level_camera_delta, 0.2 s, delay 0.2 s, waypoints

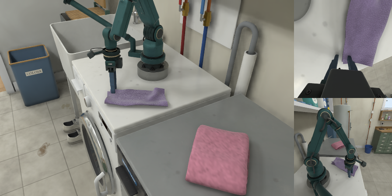R -143 578 872, -1 100 -9, -4 -9 -99, 29. Camera 595, 0 59 81, 100 0 0

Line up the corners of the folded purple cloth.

R500500500500500500471
